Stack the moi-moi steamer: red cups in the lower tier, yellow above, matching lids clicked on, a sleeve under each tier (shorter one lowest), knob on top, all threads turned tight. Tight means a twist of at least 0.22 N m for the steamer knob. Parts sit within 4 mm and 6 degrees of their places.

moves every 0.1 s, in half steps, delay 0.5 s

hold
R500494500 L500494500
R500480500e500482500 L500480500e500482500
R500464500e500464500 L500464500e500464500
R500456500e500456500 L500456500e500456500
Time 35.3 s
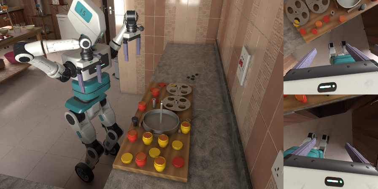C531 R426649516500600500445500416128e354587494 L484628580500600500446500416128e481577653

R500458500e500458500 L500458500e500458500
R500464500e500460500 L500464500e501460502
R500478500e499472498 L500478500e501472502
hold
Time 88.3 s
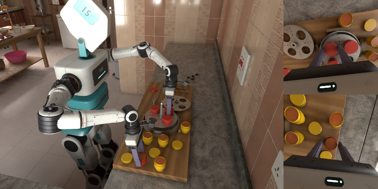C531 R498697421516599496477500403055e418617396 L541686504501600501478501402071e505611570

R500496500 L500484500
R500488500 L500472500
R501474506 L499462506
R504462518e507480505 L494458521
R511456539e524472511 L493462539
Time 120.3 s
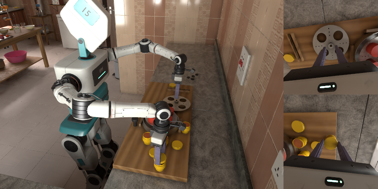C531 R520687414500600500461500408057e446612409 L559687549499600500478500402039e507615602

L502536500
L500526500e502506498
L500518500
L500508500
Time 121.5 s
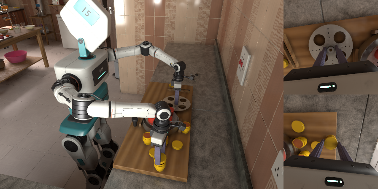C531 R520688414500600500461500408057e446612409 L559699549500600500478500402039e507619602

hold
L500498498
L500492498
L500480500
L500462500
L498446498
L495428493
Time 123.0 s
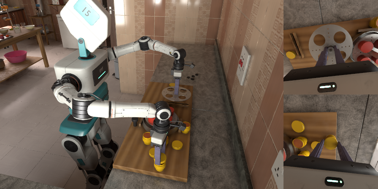C531 R520688414500600500461500408057e446612409 L555673542500600500478500402027e506608599

L447466414
L447478412
L449488411
L454500423
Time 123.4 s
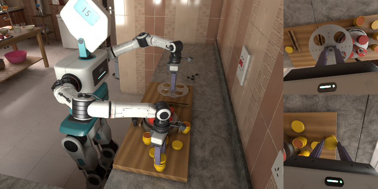C531 R520688414500600500461500408057e446612409 L546659527500600500478500402027e504600588

L462510438
L475518457
L485518474
L492512487
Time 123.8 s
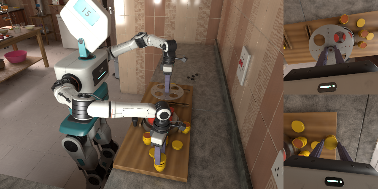C531 R520688414500600500461500408057e446612409 L534654507500600501478501402027e501597573

hold
hold
hold
hold
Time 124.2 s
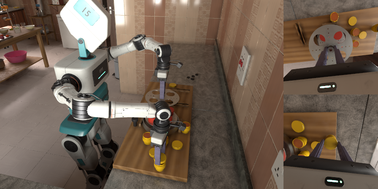C531 R520688414500600500461500408057e446612409 L528657497500600500478500402027e499598565

R500510500 L502504502
R500518502502500500500 L504512503
R500520502 L502518502
R502518500 L500518500
R500518500 L500518500
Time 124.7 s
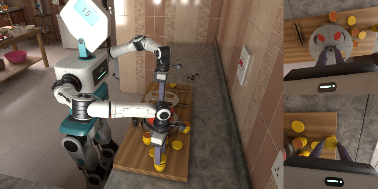C531 R520688414500600500461500408057e446612409 L528658496500600500478500402027e499599565

R500520500 L500520500
R500522500 L500520500
R498530500 L500520500e502502502
R498532500 L502522498e502502502
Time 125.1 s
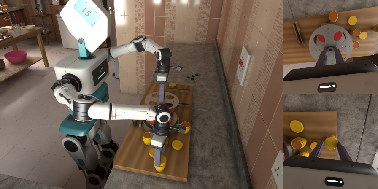C531 R520692414500600501461501408057e446614409 L528661497500600500478500402027e500600566

R500528500 L502524500e502506502
R500516500 L502520500
R498504500 L502512500502500502514
R498498502
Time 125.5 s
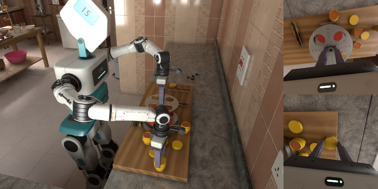C531 R520693414501600500461501408057e446615409 L528665497501600500478500402027e501602567

R499492508
R500482516
R501472524
R500466536
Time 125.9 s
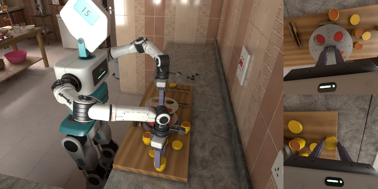C531 R520693414500600500461500408057e446614409 L528669497500600500478500402027e501603567

R502460546
R500456552500500502500 L500492500
R500454554e508468517 L500482502
R499456557e508470517 L498464502
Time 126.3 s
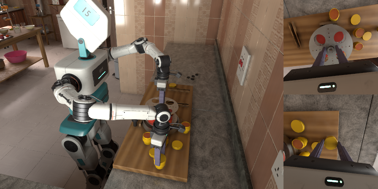C531 R520690417500600501461501408057e446613409 L528669497500600500478500402041e501603567

R499458559 L501450508500498500500
R499458561 L510448533500492500500
R501458558 L518456562500488500500
R501460560 L525472588500484500500
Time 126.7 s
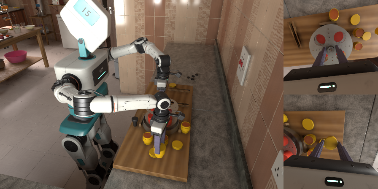C531 R520680428499600501461501408057e447607412 L528667497500600501478501402041e501602566

R499460563 L528490601500482500500
R501460560 L529504605500484500500
R501462560 L529512605500484500500e503502588
R499464561 L529516603500484502500e496504583
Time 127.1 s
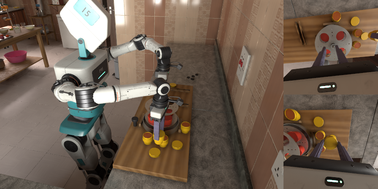C531 R520671441500600501461501408057e450602416 L530657504500600500483501401041e501597573

R499464563 L529518603500482502528e493510579
R499464563 L529522603502482500500e491514576
R499464563 L529524603502484500500e489518572
R500466564 L529526603500484500500e486520568
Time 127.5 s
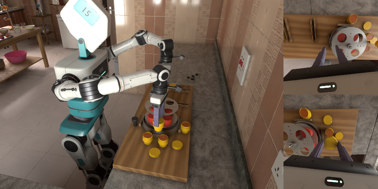C531 R520663455499600501461500408057e453598422 L537657527501600500496500400041e502597594

R502468564 L528526601500484502500e483520562
R500470564 L528528601502484500500e483520556
R500472566 L528530601502482500500e482522553
R500476568 L528532601500482500500e480520549
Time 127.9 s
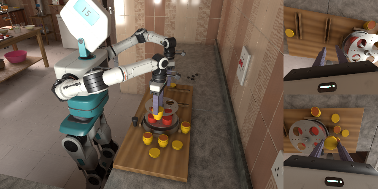C531 R520655469499600501461501408057e457593429 L543661550501600500509500400041e500600611

R500480568 L528534599500484500500e479522545
R500486568 L528536599502484500500
R500492570e512488551 L528536599502484500500
R500508568 L528538599500482500500
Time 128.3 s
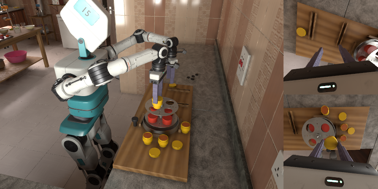C531 R520648483499600501461501408057e460589439 L549668572500600500522500402069e496605625

R499522563 L528540595500482500500
R501536542 L524538584502486500500
R501540524 L520534568502490498500
R499536510 L514526549502494498500
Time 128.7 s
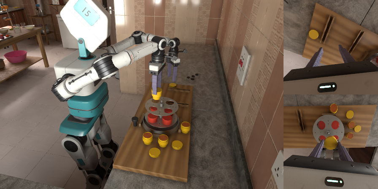C531 R520645499499600501461500408057e464587450 L556676595500600500534500406069e492610634

R498524504 L508520531
R500512502 L504510516
hold
L500500500500498500500
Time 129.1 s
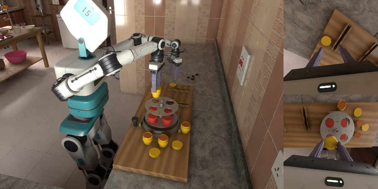C531 R520652509499600501461500408057e467589456 L561684613500600500544500410069e490615638

hold
hold
R500518498500500498500
R498536496498500496500
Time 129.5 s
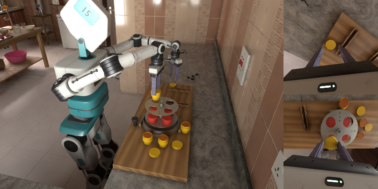C531 R520655509499600501461501408057e468590455 L562687618500600500545500411069e490616638

R498540498
R500532500
R500522500
R500514500500500500514
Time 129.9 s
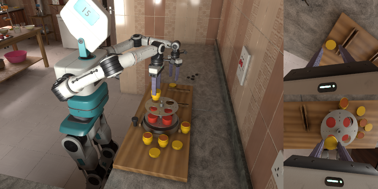C531 R520657509500600501461501408057e468591455 L562687618500600500546500411069e490616638

hold
hold
hold
hold
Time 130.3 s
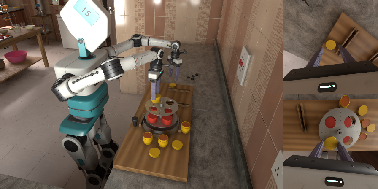C531 R520664509501600500461500408057e469593454 L562687617500600500546500411069e490616638

hold
hold
R500492500
R500482498
